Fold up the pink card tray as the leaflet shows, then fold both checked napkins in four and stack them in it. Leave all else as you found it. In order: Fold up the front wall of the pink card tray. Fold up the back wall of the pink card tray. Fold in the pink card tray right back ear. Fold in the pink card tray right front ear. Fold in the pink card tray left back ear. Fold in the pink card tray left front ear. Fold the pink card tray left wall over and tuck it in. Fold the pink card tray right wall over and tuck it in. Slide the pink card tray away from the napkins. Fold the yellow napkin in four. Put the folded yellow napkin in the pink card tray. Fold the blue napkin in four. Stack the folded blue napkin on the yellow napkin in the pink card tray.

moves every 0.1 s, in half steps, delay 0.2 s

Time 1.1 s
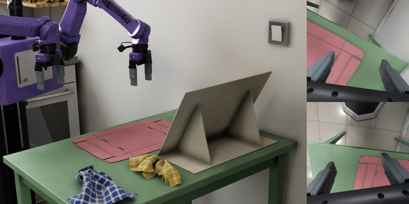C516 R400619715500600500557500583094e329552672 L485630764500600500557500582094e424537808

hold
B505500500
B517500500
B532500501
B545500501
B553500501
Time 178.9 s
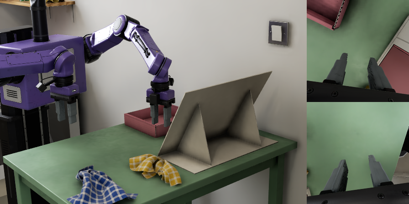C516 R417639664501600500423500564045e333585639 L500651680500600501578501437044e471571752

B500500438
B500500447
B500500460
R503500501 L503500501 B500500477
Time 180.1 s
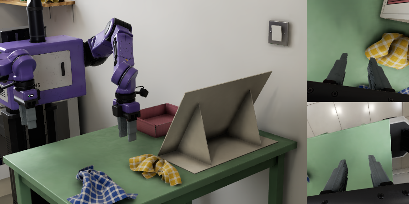C516 R390639657501600500442500581045e306585652 L474651652500600501560501420044e465571731

L502502499
L503508495
L511520488
L517532482498500501500
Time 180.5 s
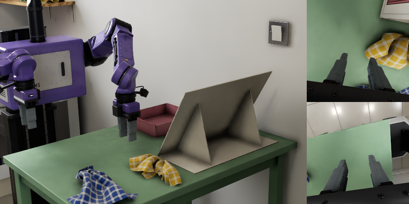C516 R390639657501600500442500581045e306585652 L474651652500600501560501420044e465572731

L520540479
L518542479
L512542485
L508542491
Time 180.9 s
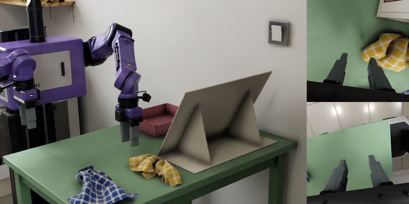C516 R390639657501600500442500581045e306585652 L477656649499600501560501420044e465579728

L503540495
L501540497
L500540500
L500538500
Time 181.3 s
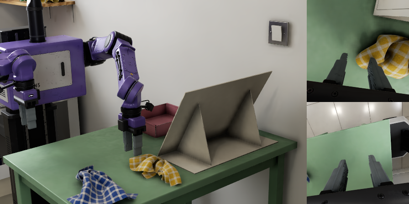C516 R390639657501600500442500581045e306585652 L478664647500600500560501420044e465585726

L502528499
L502516499
hold
hold
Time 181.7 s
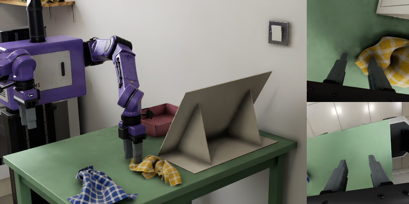C516 R390639657501600500442500581045e306585652 L479670647500600500560500420044e465588725

hold
hold
L500502500
L500506500
L500508500
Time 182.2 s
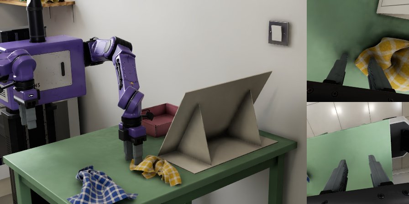C516 R390639657501600500442500581045e306585652 L479670647500600500560500420044e465588725

L500508500500500500492
hold
L500508500500500500500
hold
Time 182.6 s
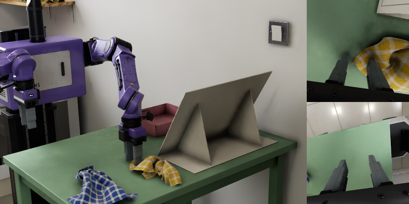C516 R390639657501600500442500581045e306585652 L479671647500600500560500420036e465589725

L499506503500500500492
hold
L499506503501500502490
L498508501503500501490
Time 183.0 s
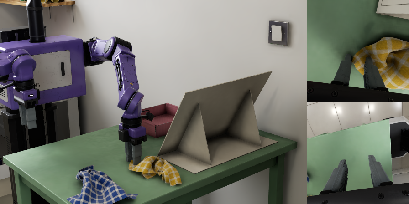C516 R390639657501600500442500581045e306585652 L479671647501600499560499420028e465588725

L498508501503500501491
L498508501503500501491
L499508503501500502495
L499508503501500502495
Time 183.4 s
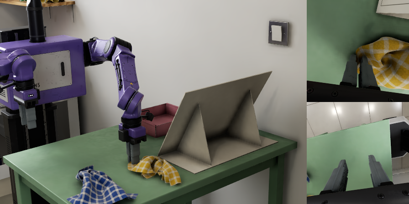C516 R390639657501600500442500581045e306585652 L479671647500600500560499420011e465589725

hold
hold
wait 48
L500498500
L499492503
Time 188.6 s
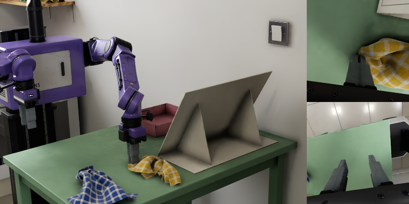C516 R390639657501600500442500581045e306585652 L479671647500600499560500420003e465588725

L497474503
L493454504
L491438505
L491430503502500499500
